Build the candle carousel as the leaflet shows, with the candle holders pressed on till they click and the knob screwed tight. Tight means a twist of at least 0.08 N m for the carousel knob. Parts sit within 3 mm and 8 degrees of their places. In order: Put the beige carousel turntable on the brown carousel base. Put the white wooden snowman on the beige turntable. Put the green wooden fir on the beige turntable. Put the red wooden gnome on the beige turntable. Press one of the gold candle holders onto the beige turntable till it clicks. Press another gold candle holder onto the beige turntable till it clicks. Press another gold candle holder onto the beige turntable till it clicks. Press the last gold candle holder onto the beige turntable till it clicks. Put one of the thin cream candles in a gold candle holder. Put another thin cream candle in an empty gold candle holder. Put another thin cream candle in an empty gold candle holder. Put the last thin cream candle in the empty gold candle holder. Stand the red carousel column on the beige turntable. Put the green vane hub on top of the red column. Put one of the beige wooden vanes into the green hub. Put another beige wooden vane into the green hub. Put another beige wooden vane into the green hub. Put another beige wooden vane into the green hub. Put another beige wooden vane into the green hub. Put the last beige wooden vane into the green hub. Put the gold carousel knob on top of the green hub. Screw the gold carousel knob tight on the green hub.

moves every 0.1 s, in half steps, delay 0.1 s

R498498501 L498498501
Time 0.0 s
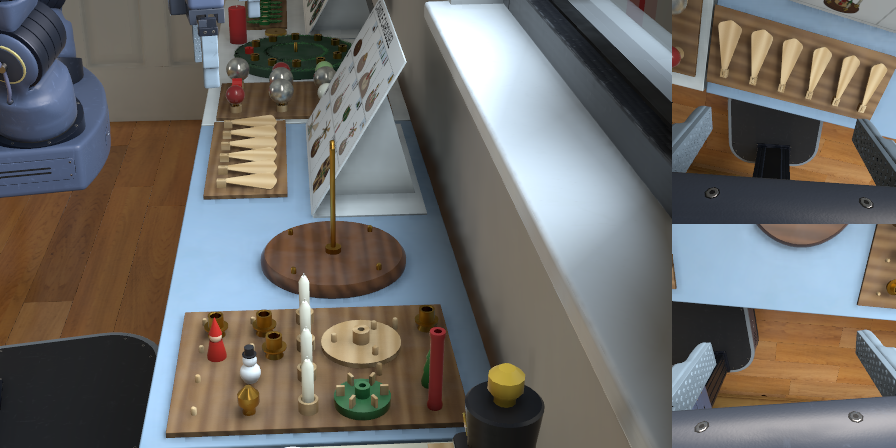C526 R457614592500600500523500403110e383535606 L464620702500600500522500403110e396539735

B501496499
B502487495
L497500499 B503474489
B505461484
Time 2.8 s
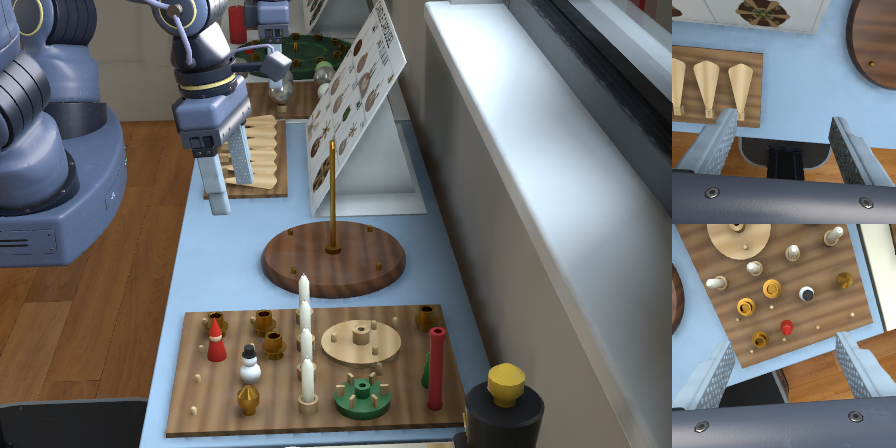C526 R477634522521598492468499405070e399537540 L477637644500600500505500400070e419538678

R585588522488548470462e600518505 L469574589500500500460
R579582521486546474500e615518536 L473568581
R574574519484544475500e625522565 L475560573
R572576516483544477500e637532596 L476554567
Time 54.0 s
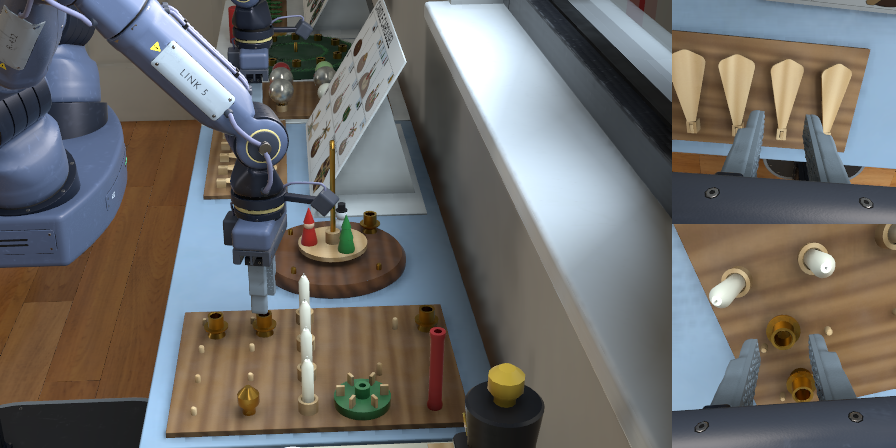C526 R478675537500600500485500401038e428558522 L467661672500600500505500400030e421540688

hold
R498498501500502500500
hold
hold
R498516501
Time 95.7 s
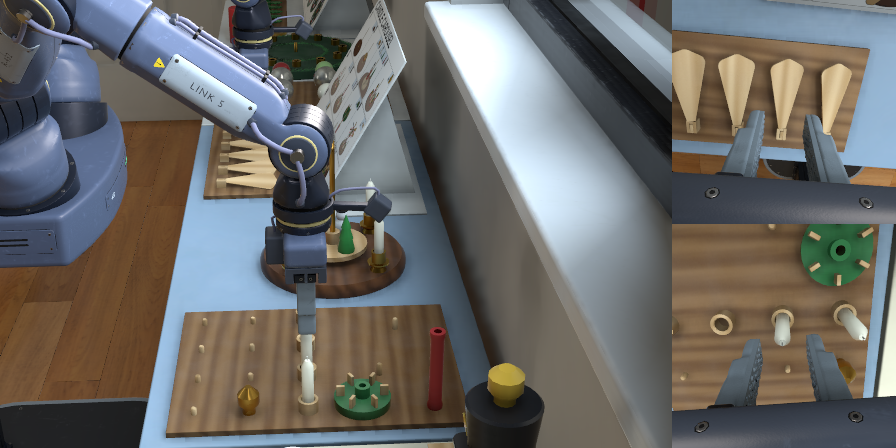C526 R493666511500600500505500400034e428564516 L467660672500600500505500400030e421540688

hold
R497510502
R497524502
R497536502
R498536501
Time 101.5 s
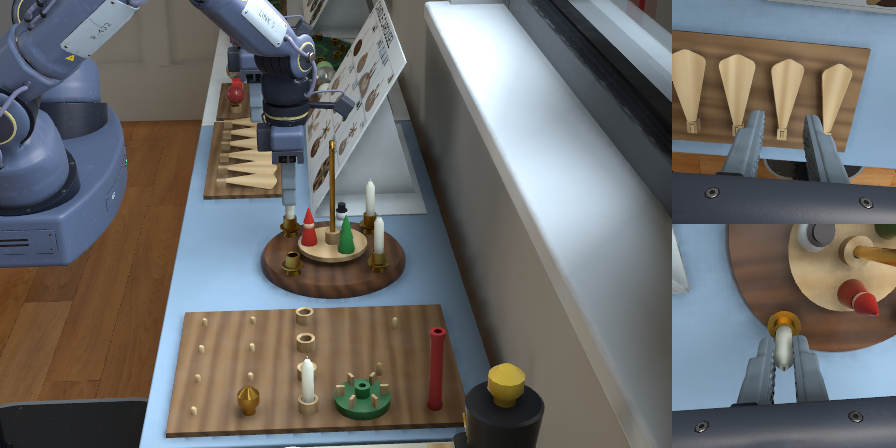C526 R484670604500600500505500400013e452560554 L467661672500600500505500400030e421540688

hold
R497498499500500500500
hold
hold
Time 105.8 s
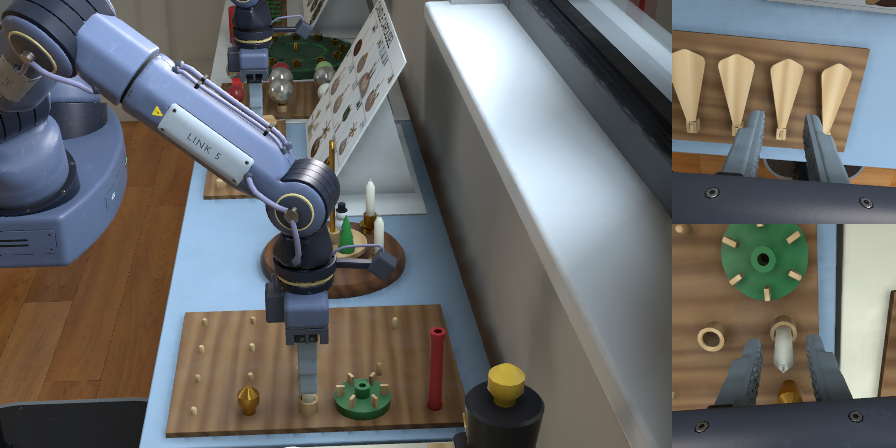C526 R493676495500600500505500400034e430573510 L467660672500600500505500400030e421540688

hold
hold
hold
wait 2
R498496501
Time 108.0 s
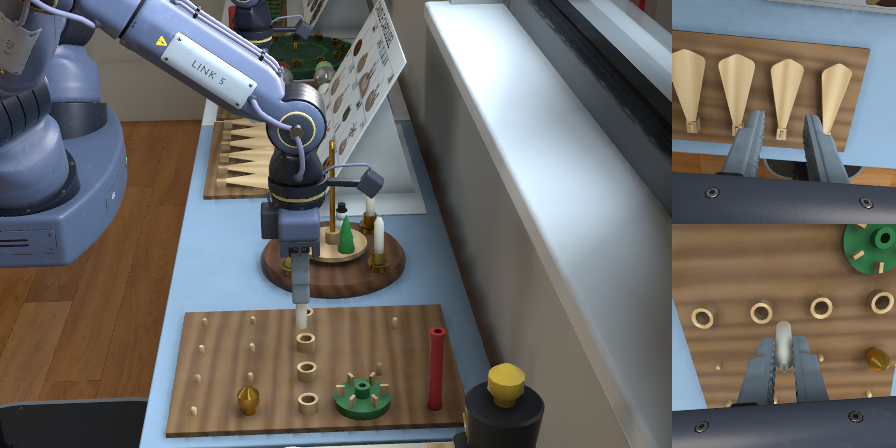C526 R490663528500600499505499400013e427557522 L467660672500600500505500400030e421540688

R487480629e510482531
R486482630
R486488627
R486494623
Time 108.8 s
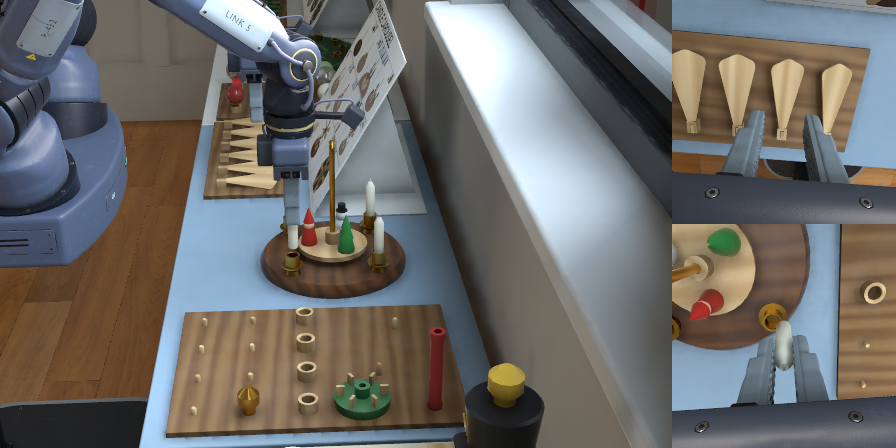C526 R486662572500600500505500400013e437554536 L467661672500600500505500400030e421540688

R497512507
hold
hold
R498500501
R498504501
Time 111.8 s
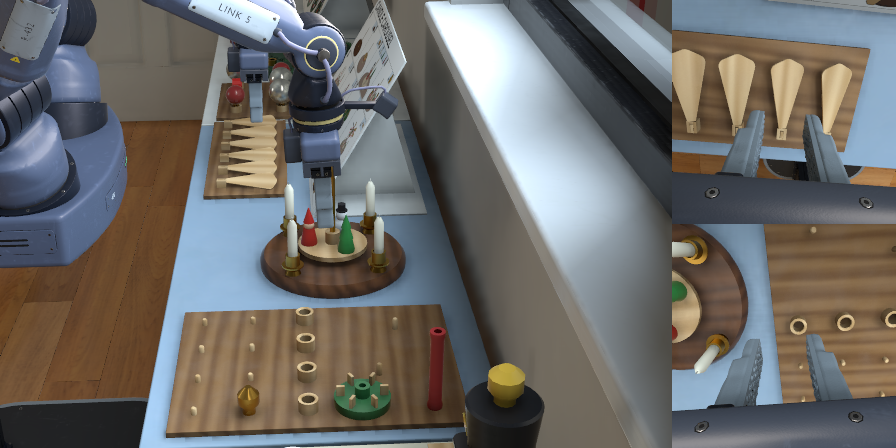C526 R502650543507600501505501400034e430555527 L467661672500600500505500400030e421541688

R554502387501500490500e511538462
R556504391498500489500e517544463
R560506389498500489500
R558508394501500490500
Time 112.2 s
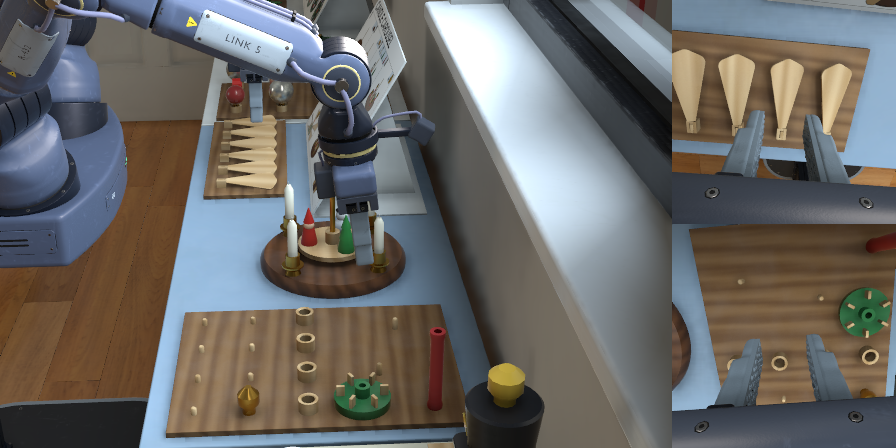C526 R514651519513599501505500400034e433563520 L467660672500600500505500400030e421540688

R560512400501500490500
R560516408499502491500
R556518429497502492500
R548518448498500494500
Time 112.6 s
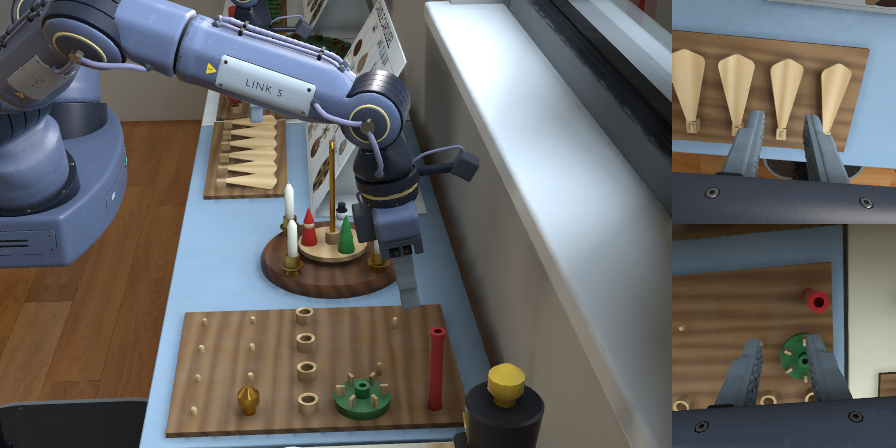C526 R526655500519598502505501400034e441577516 L467660672500600500505500400030e421540688

R535514473
R524510489
R512506500
hold
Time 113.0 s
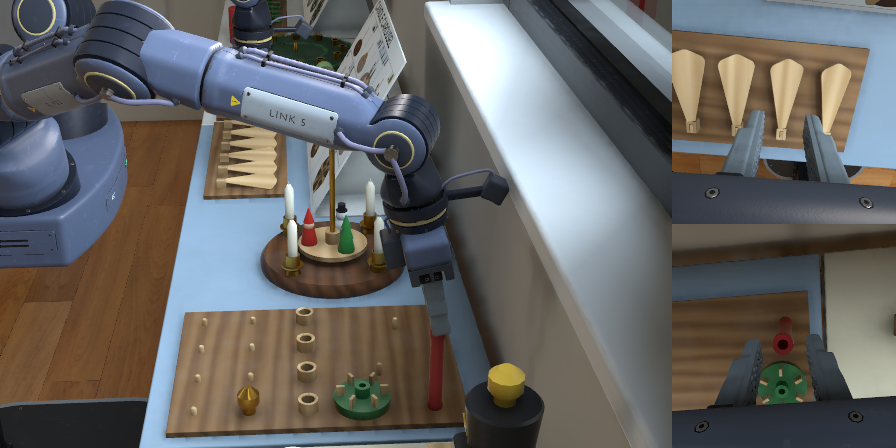C526 R532658496520598502505501400034e446584516 L467660672500600500505500400030e421540688

hold
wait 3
R499496503
hold
hold
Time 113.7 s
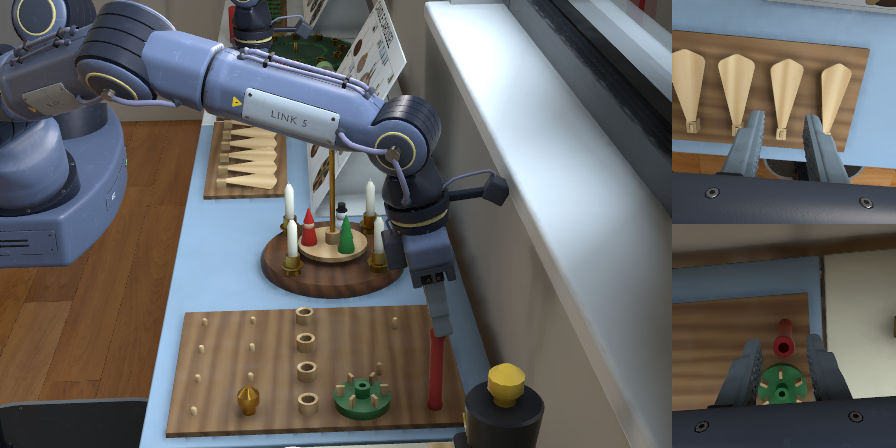C526 R532658496520598501505500400034e446584516 L467660672500600500505500400030e421540688

hold
R497508502
R495520503499500498500
R495532503
R497534502
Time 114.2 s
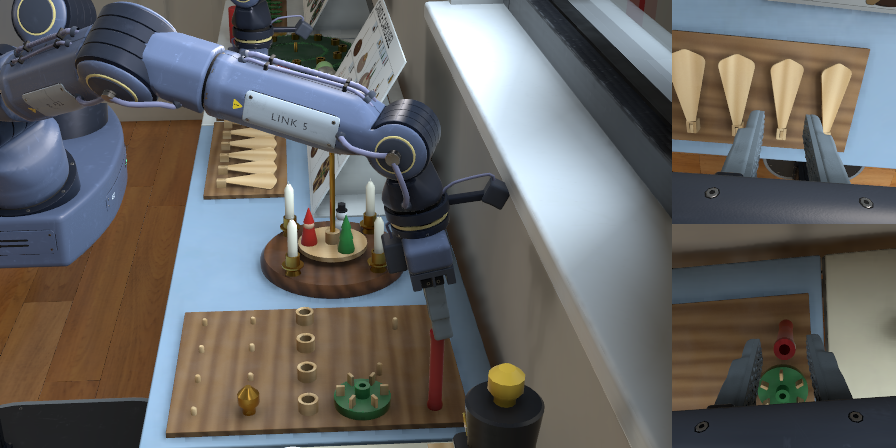C526 R532661496521598501505500400034e446585516 L467660672500600500505500400030e421540688

R497528502
R498518501
hold
R498500501
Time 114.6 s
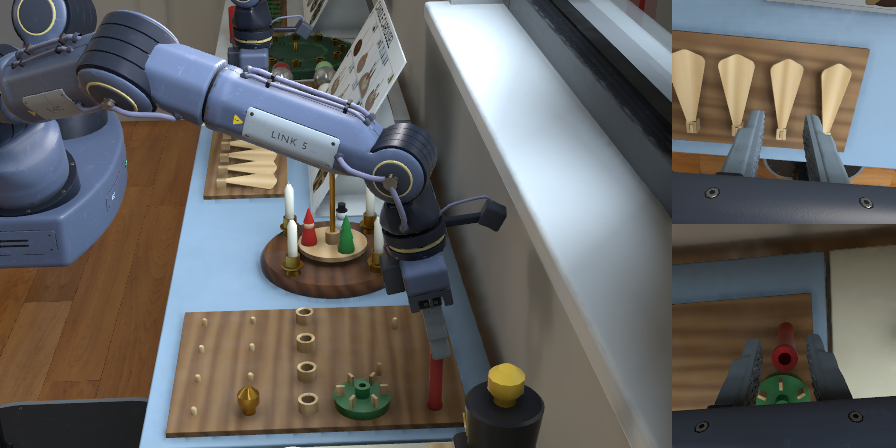C526 R532666496521598501505500400034e446587515 L467660672500600500505500400030e421540688

hold
R497498502500500500478
hold
hold
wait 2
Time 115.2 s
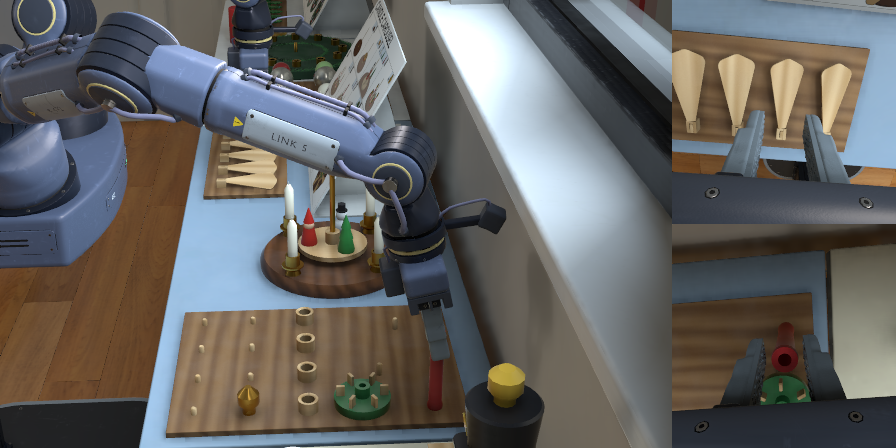C526 R531666496521598501505500400019e446587515 L467660672500600500505500400030e421540688

hold
R498490501
R498474501
R499464503
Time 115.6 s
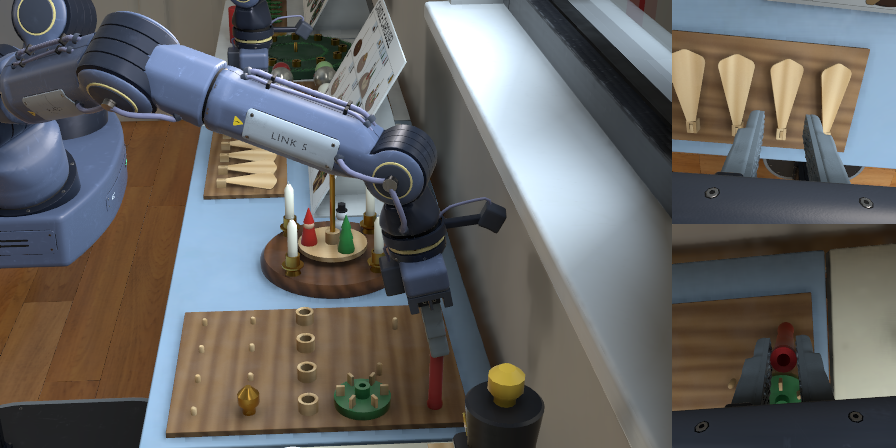C526 R531664496521598501505500400018e446586515 L467660672500600500505500400030e421540688

R499468503
R498478501
hold
hold
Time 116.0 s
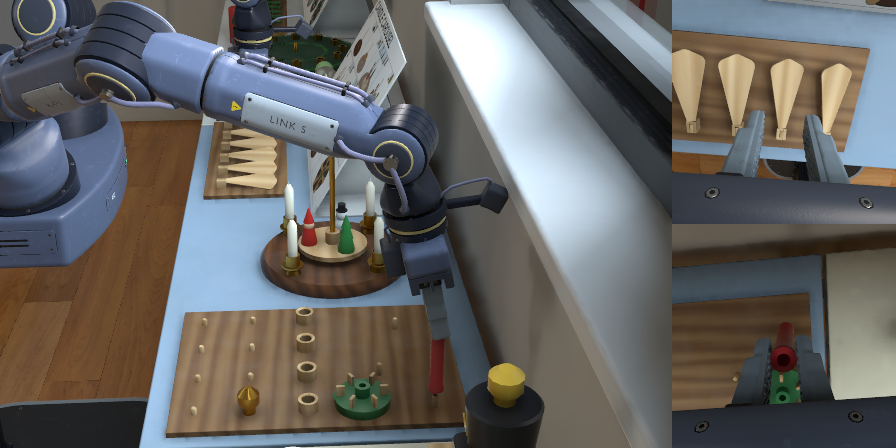C526 R532660496521598501505500400018e446584516 L467660672500600500505500400030e421540688

hold
R493488519
R485476540e484470501
R475456565
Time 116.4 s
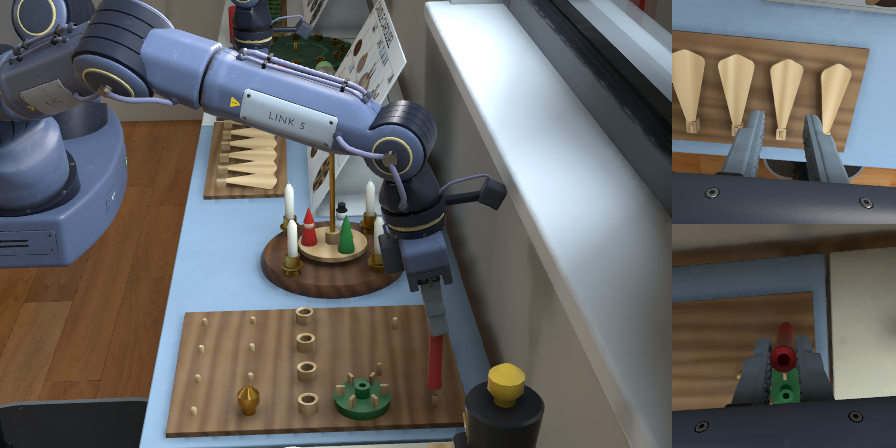C526 R530658500521598501505500400018e444580516 L468660672500600500505500400030e421540688

R469444586
R464434604
R461434610
R461432610
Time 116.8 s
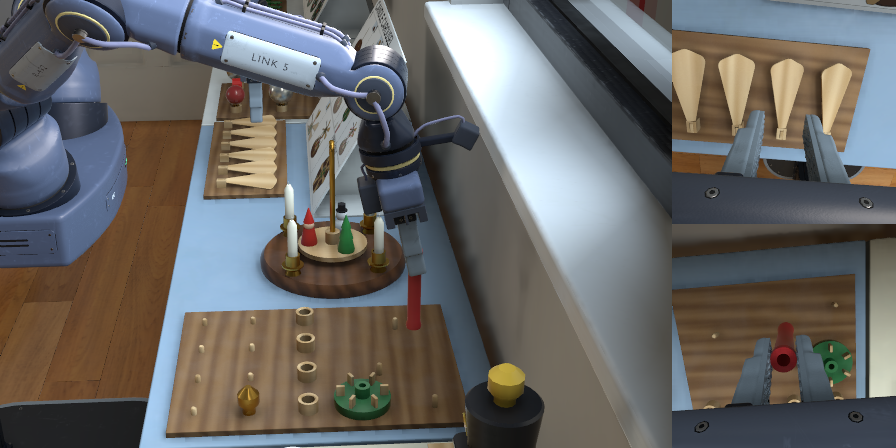C526 R524646519521598501505500400018e436565521 L467660672500600500505500400030e421540688

R461430610
R460430613
R461434610e471456533
R460434613e474462531
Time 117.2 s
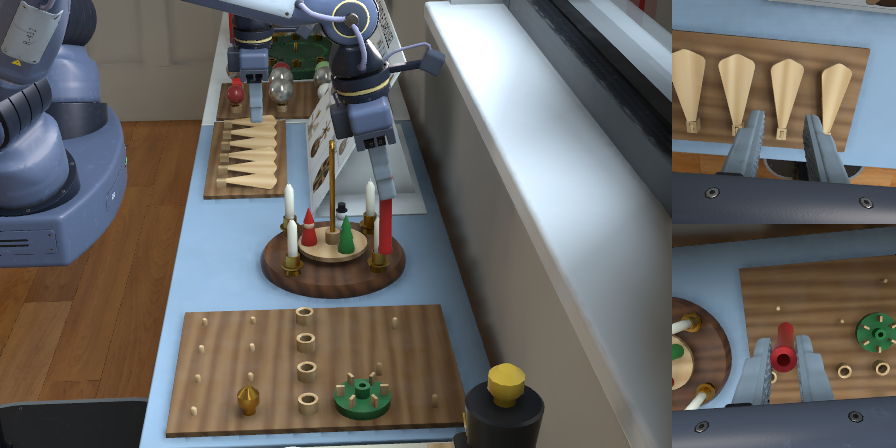C526 R516632542521598501505500400018e429553529 L467660672500600500505500400030e421540688

R461436610
R461436617
R461442617
R461448617
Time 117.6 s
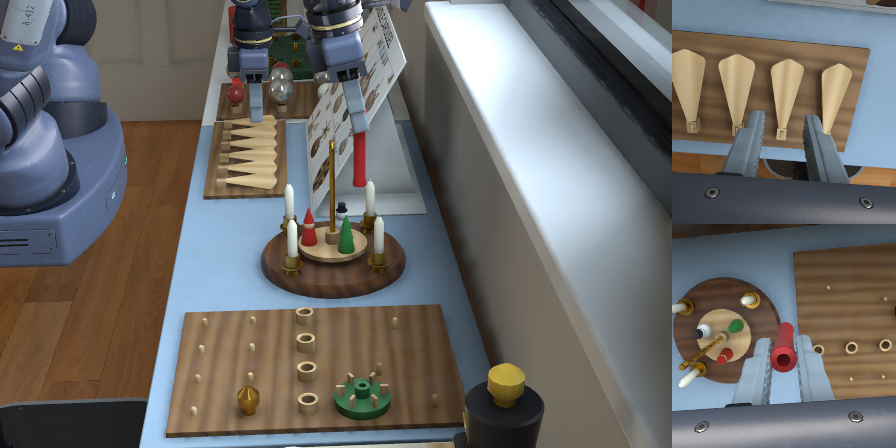C526 R508619566521598501505500400018e425546537 L467661672500600500505500400030e421540688

R464460611
R469478600
R474496583
R483512551
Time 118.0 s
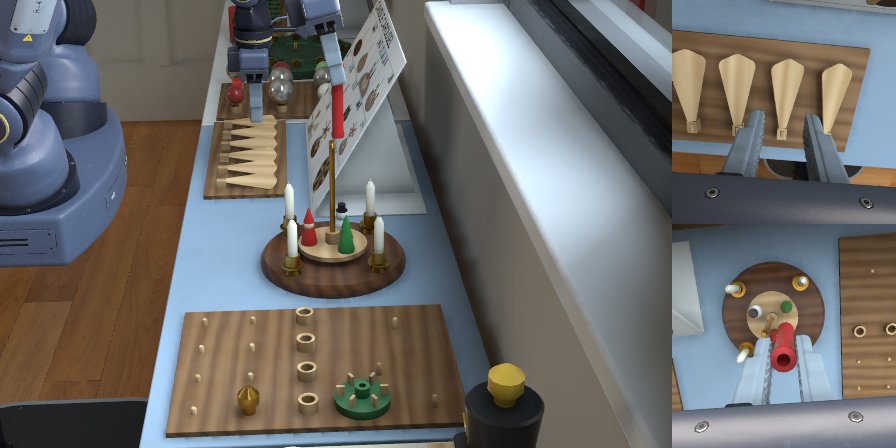C526 R502614586521598501505500400018e426544543 L467661672500600500505500400030e421540688

R490518525
R495512508
hold
hold
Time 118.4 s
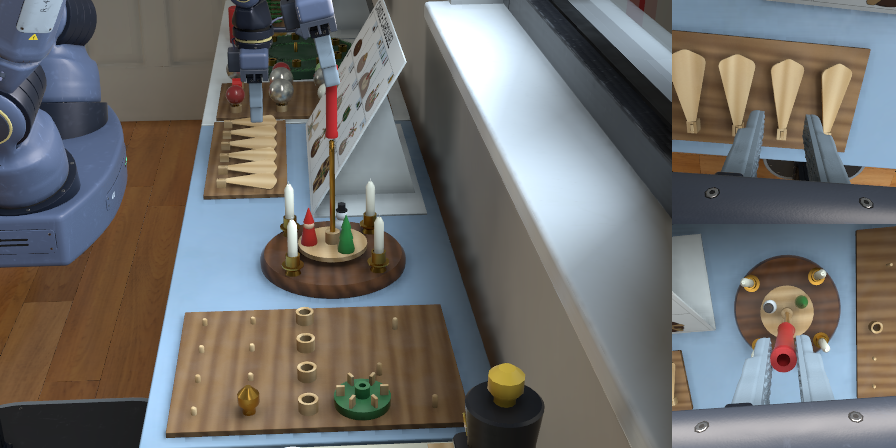C526 R501617590521598501505500400018e427544544 L467661672500600500505500400030e421540688

hold
hold
R499500498
R498500497
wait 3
R498500501
R498504501
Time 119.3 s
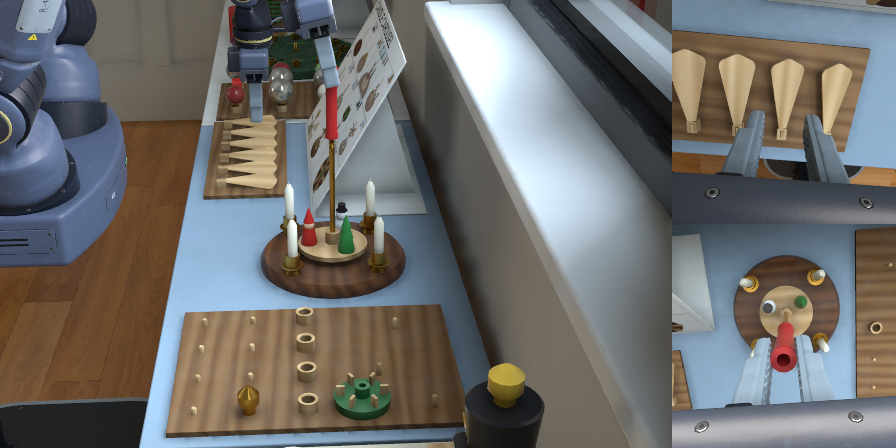C526 R501617589521598501505500400018e427544544 L467661672500600500505500400030e421540688

R498512501
R498520501e510508494
R497538499
R498558501
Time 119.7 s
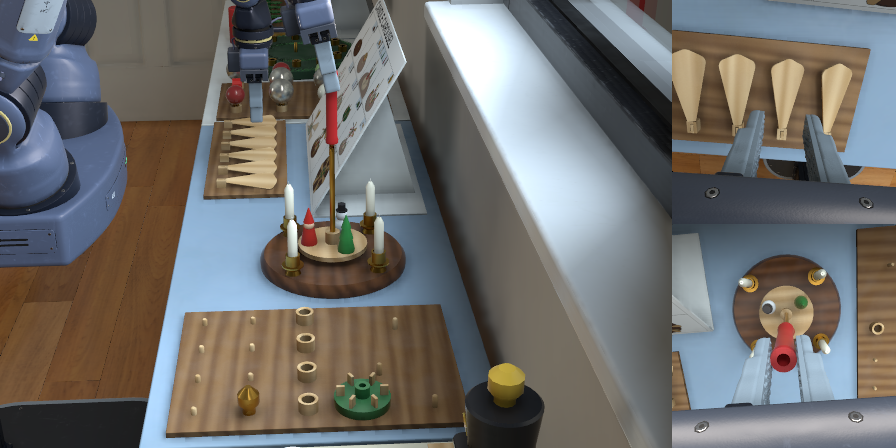C526 R501621590521598501505500400018e429545543 L467661672500600500505500400030e421540688

R497582499
R498594501
R499596498
R497592499
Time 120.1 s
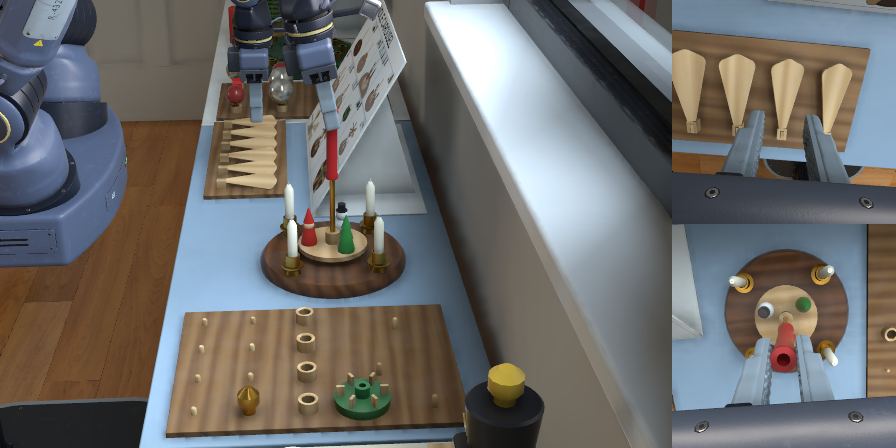C526 R501638590521598501505500400018e435549543 L467661672500600500505500400030e421540688

R498572501
R498552501
R498534501
R498524501e514514496
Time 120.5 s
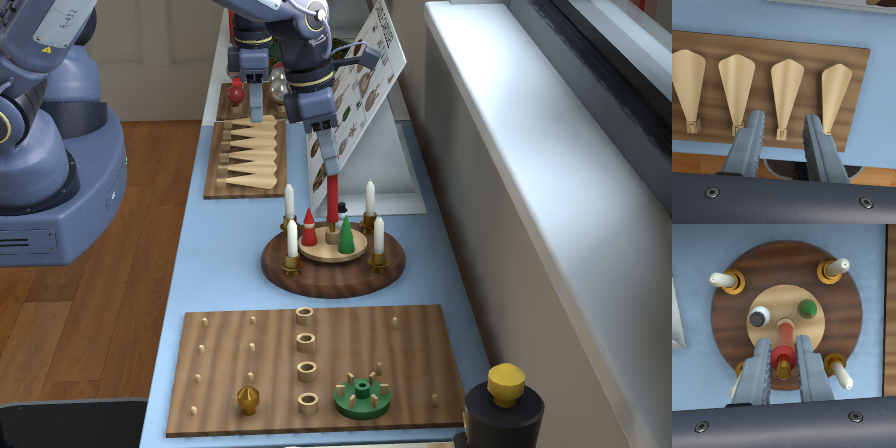C526 R501652589521598501505500400018e441553545 L467661672500600500505500400030e421540688

hold
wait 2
R498498501500500500518
hold
hold
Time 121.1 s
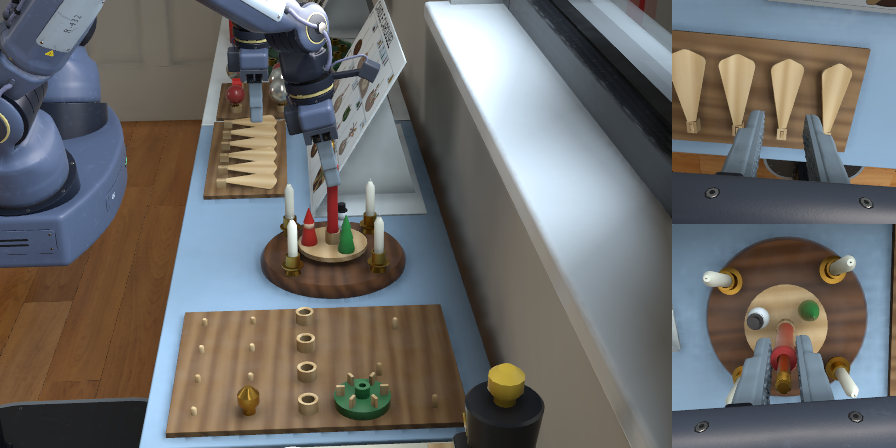C526 R501655590521598501505500400018e442554544 L467660672500600500505500400030e421540688

hold
hold
hold
R496490498
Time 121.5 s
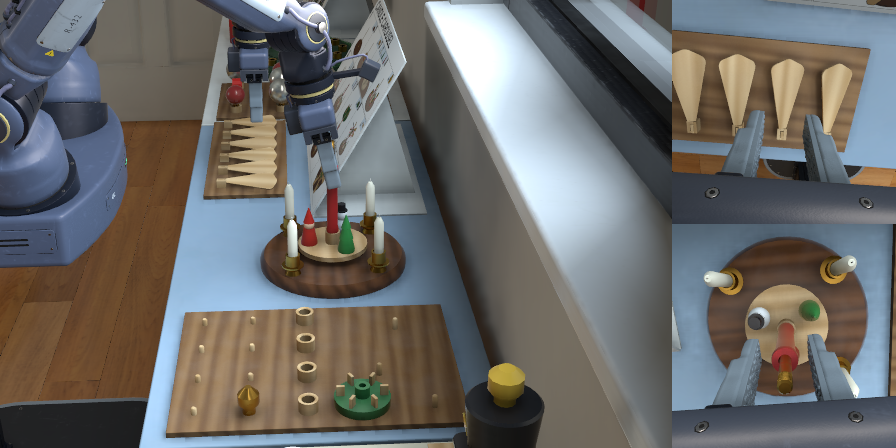C526 R501655590521598501505500400036e442554544 L467661672500600500505500400030e421540688

R494472499
R483456496499500503500
R463446495500500507500
R446458487500500512500
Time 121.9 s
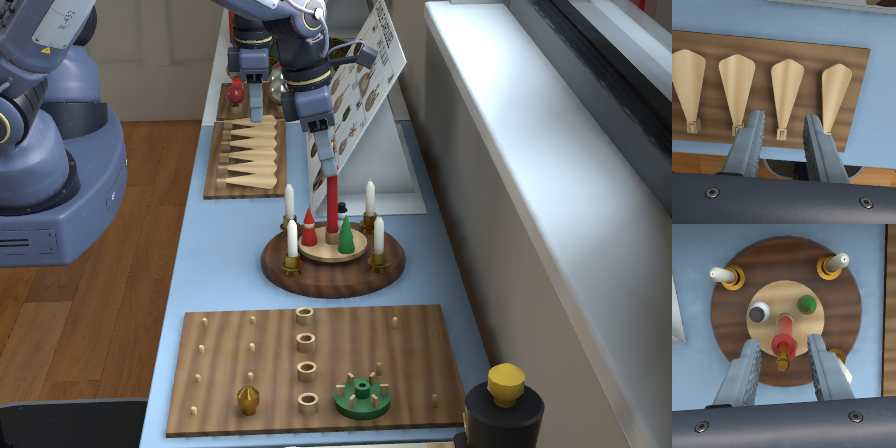C526 R498647589519598501505500400036e436550543 L467661672500600500505500400030e421540688

R441484478500500514500
R452506457500500514540
R472518426499500513540
R494522397499500510540
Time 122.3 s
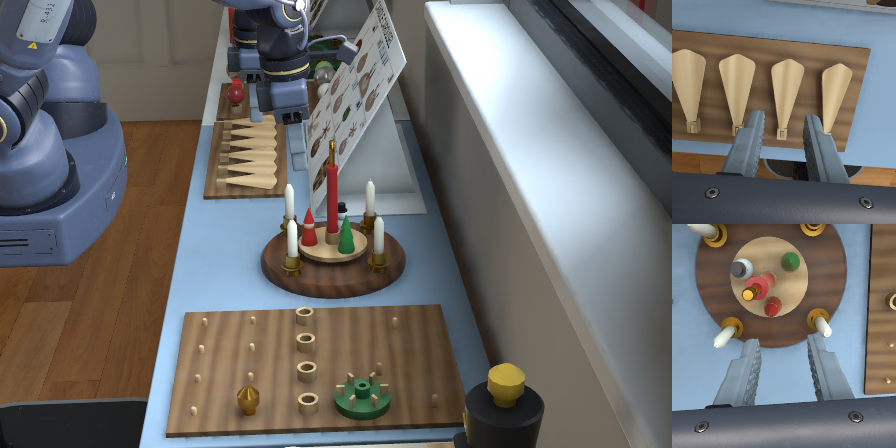C526 R489646580509600501505500400036e430548539 L467661672500600500505500400030e421540688

R509524380500500507540
R523522379499500506540e494520457
R528520376499500506540e501526457
R532520378499500503540e508530460
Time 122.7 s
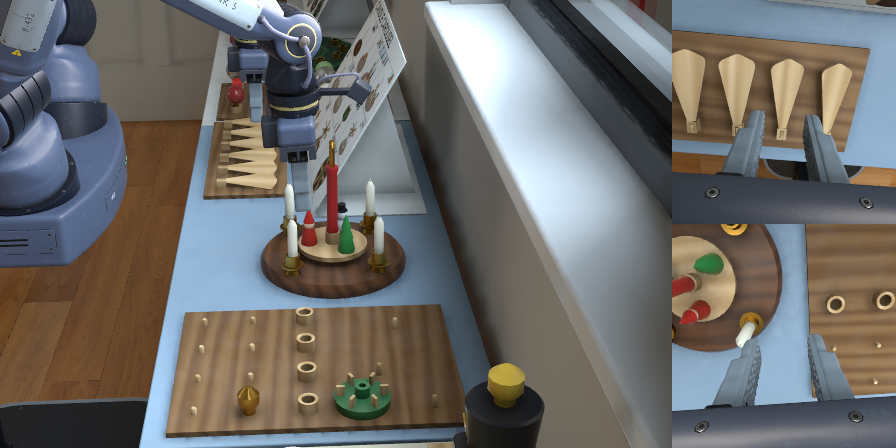C526 R493651555504600501505500400045e428551530 L467660672500600500505500400030e421540688

R533520380499500503538e510532463
R535524380e515538464
R535526383498500501500e521544465
R535528383498502501500e524550463
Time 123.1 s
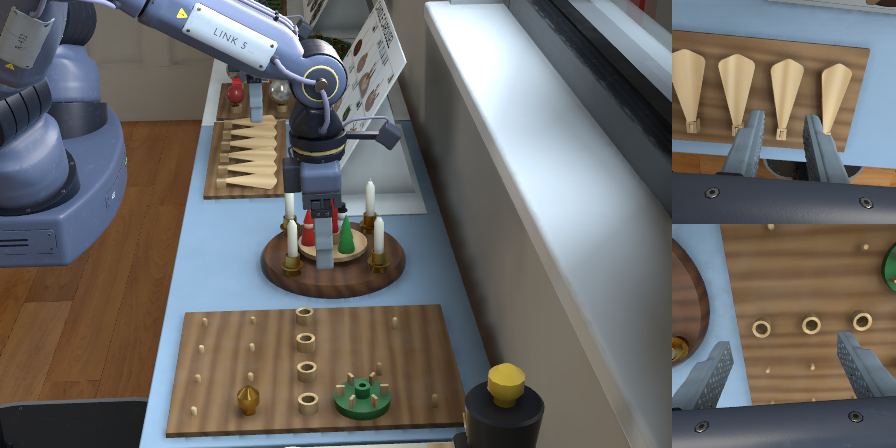C526 R500657530503600501505501400083e430559522 L467661672500600500505500400030e421540688

R534534381499502503500
R534542389498500501500
R531550400498500501500
R524556418498500501500
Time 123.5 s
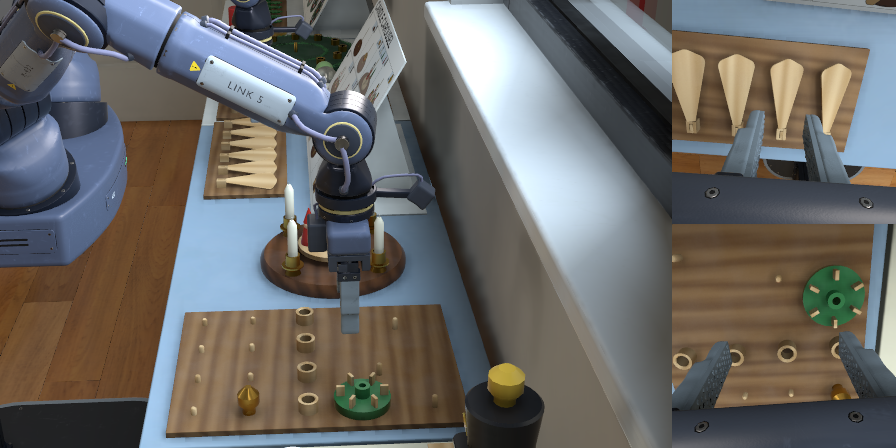C526 R507665506501600501505501400083e436572515 L467660672500600500505500400030e421540688

R517560442
R510550467
R505538485
R501520497
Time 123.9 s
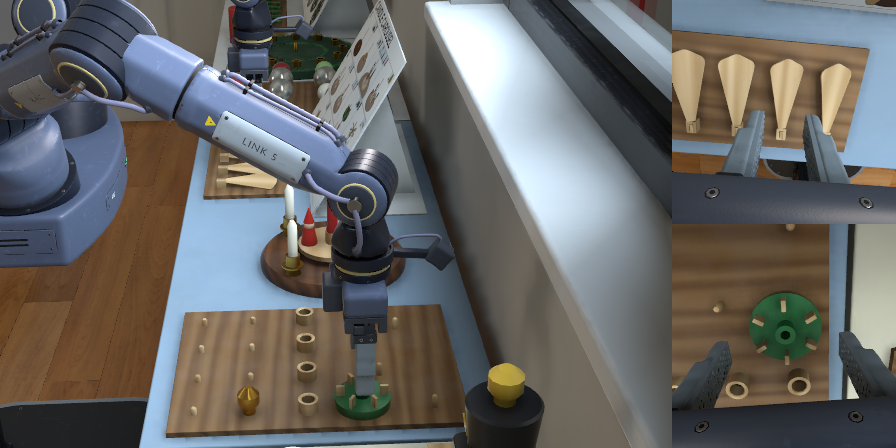C526 R510676497500600501505501400083e441582512 L467660672500600500505500400030e421540688

R498508501
hold
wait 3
R499496503
hold
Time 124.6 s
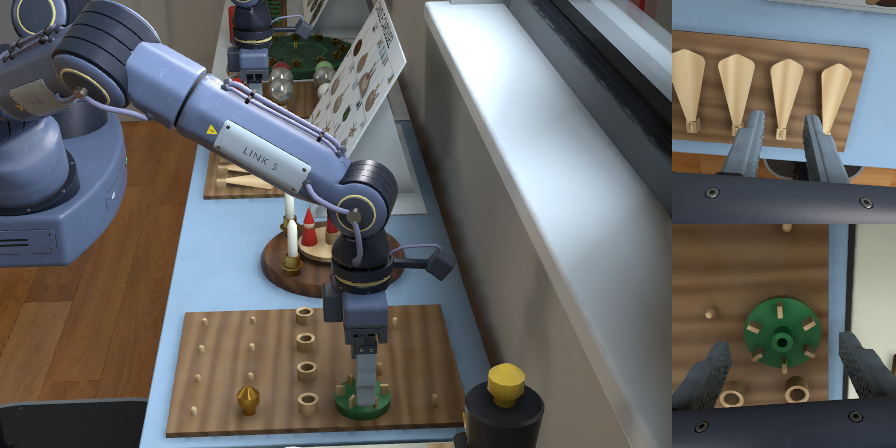C526 R510678497500600500505500400083e441583512 L467660672500600500505500400030e421540688

R499496503
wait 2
R498516504
R496534505
R495542503
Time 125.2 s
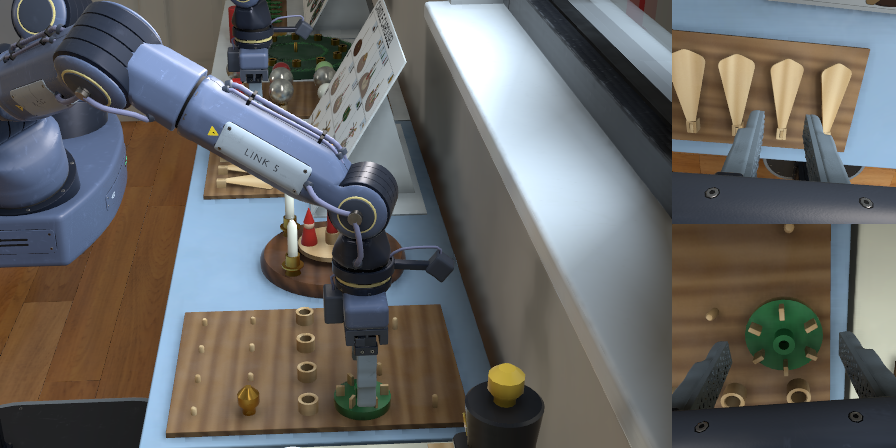C526 R510681498500600500505500400083e442584512 L467660672500600500505500400030e421540688

R497532499
R498518501
hold
hold
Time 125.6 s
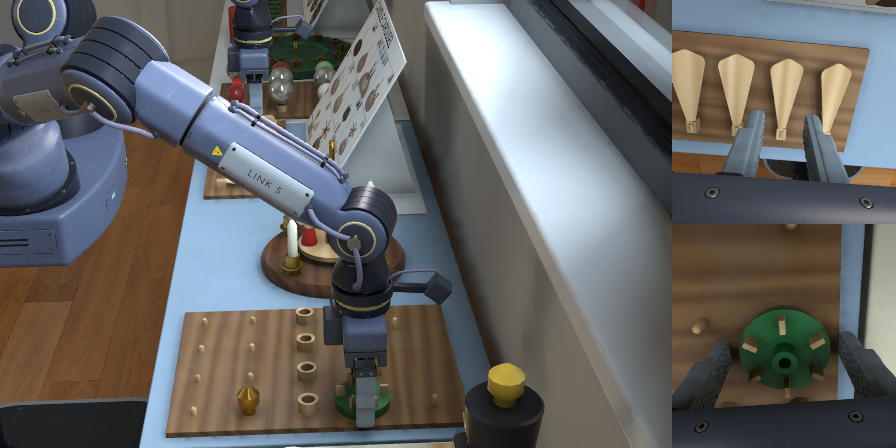C526 R510686498500600500505500400083e443587512 L467660672500600500505500400030e421540688

R498496501500500500479
hold
R498498501
hold
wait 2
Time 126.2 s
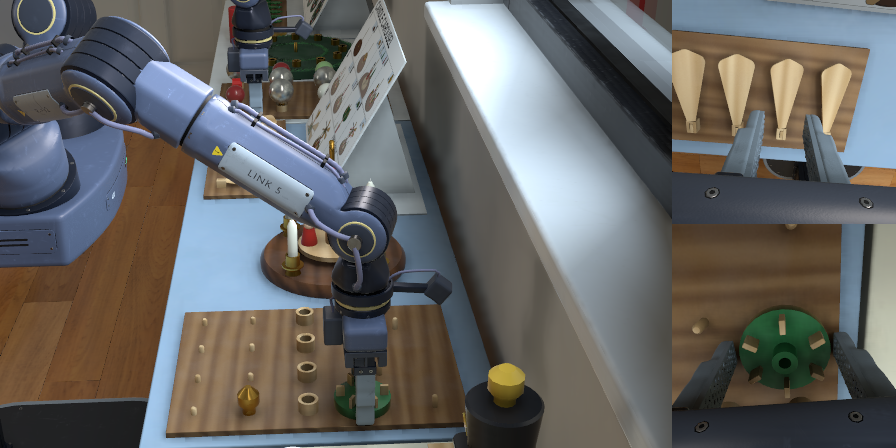C526 R510686498500600500505500400067e443587512 L467660672500600500505500400030e421540688

R498496501
R498482501
R498468501e494490499
R499464503e493488500
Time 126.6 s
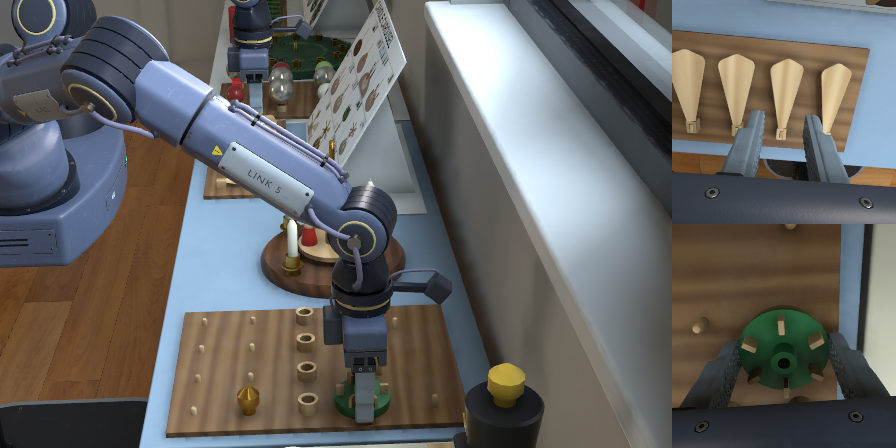C526 R510684498500600500505500400067e442585512 L467660672500600500505500400030e421540688

R497474502
R498484501
R498492501
hold
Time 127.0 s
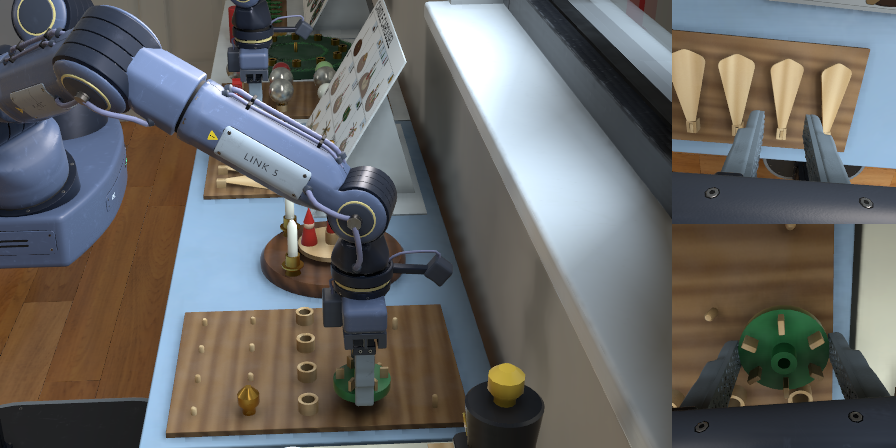C526 R509680498500600500505500400067e441584512 L467660672500600500505500400030e421541688

hold
R496486517
R495472537500504500500
R492452562498508501500
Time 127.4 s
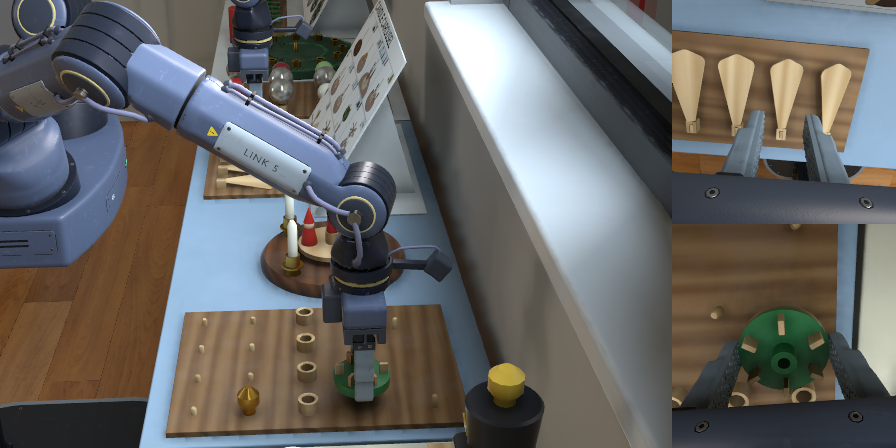C526 R509677501500600500504500400067e441581513 L467660672500600500505500400030e421541688

R490438582500510500500
R490426599500512500500
R487422603500512500500
R488422607501512502500e484442538
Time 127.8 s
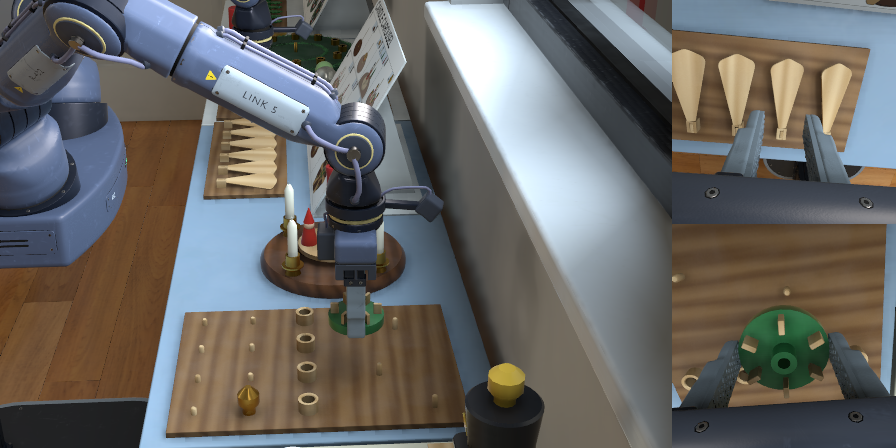C526 R507663520501600500496500400067e438567520 L467660672500600500505500400030e421541688

R486422608501514502500e486448537
R486424608501514502500e487454539
R487426610500514500500e489458542
R486430613500516500500e492464543
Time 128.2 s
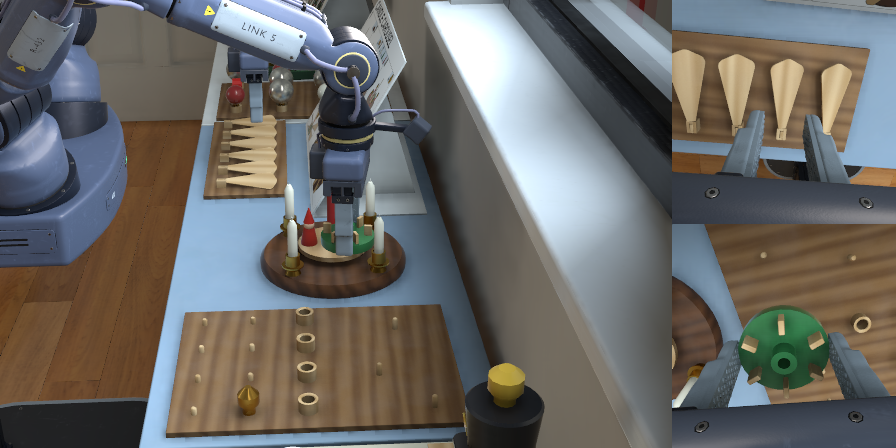C526 R505648542500600500486500401067e435557529 L467661672500600500505500400030e421540688

R487434617500516500500e496470543
R487440617501518502500
R486446620501520502500
R488456619500522500500
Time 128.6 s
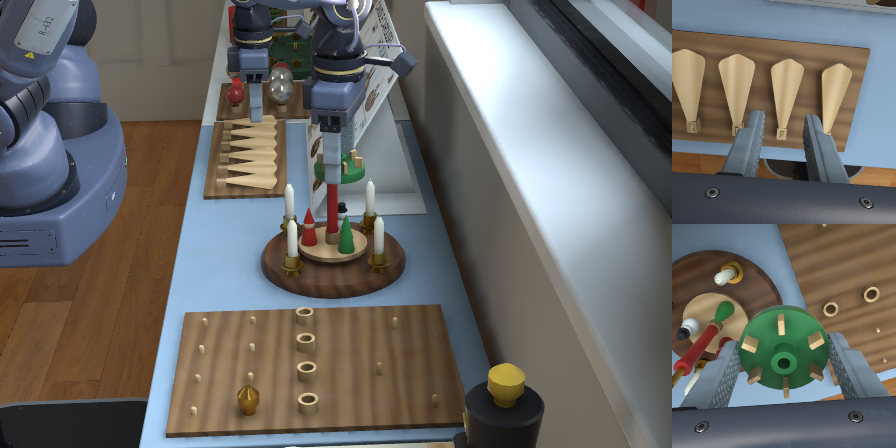C526 R503636566500600500473499404067e434551538 L467660672500600500505500400030e421541688

R487470617502522499500
R488492600502518499500
R492510576500514500500
R496522545500510500500
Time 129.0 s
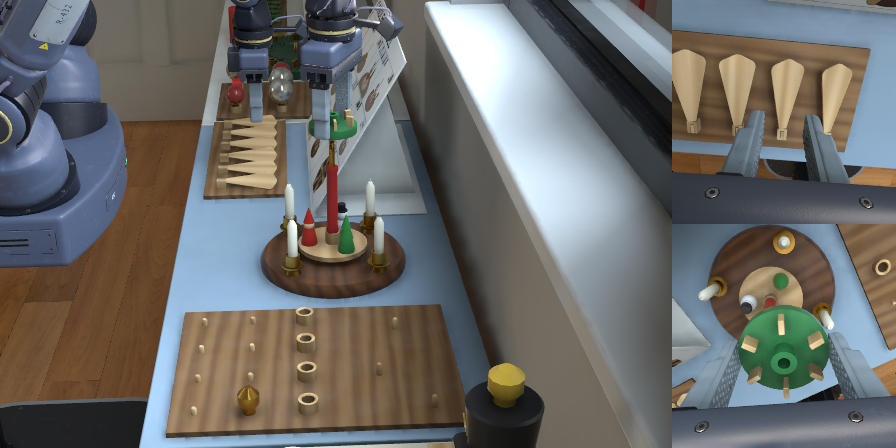C526 R501633587500600499460499408067e438550547 L467660672500600500505500400030e421541688

R497522521
R495514503
R497504499
hold
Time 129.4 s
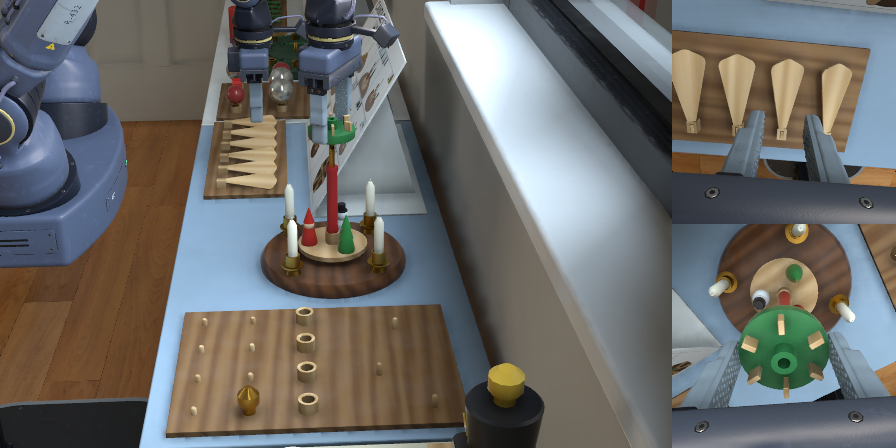C526 R501636590500600500458500409067e440551548 L467661672500600500505500400030e421540688

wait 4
R497500499
hold
hold
R499498498
